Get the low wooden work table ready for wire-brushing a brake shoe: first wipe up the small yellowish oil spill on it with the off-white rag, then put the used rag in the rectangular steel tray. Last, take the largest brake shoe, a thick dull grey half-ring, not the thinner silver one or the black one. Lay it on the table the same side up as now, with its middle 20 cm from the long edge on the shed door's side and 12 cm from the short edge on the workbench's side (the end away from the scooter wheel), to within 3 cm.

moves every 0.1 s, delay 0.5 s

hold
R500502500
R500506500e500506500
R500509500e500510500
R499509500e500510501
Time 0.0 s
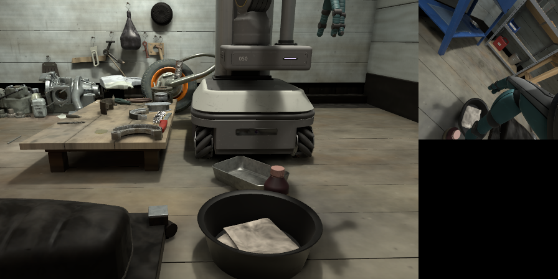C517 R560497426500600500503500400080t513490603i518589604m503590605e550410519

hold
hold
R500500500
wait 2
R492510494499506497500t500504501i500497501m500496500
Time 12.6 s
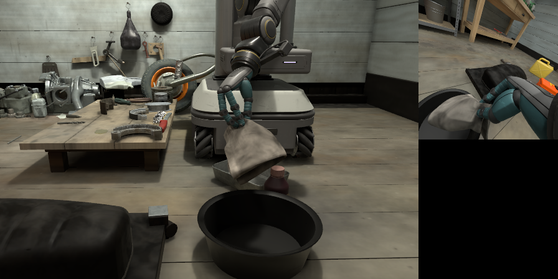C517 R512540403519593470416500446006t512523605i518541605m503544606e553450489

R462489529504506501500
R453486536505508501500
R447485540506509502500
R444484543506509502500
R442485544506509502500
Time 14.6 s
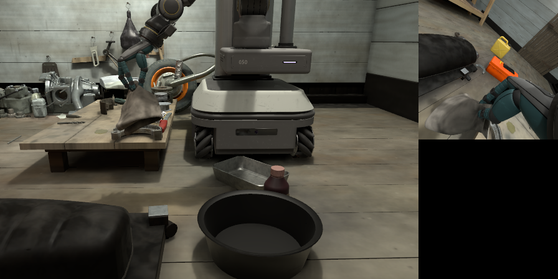C517 R445530456505599489402503481006t509523605i518540605m503545606e525435494

R452527544505508502500i495473482
R460539542504506502500t510545475
R472551537
R482559532
R490560526
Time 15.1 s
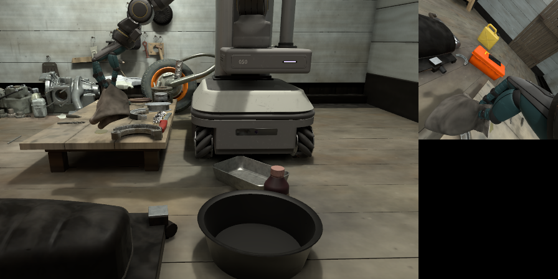C517 R422532474502600497400502493006t508523605i518540605m503545606e512443494

R494555520
R497545514
R499535509
R500522505
R500512503
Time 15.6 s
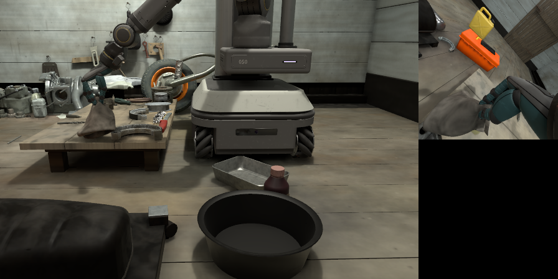C517 R411551488501600500400501498006t508523605i518539605m503545606e497454498

hold
hold
hold
hold
hold
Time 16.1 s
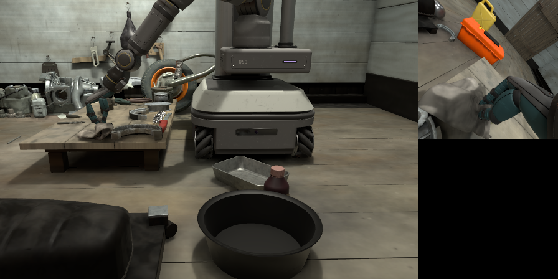C517 R410564492500600500400500498006t508524605i518539605m503545606e490460503

R501503500
R499504501500499499500
R490503503
R482502508
R477502518
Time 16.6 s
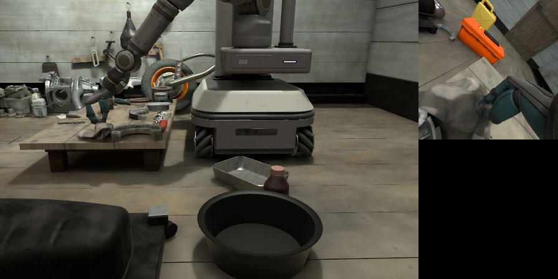C517 R410564492500600500400500498006t508524605i518539605m503545606e489460503

R479502528
R488502535
R499501536
R511501527
R521501513
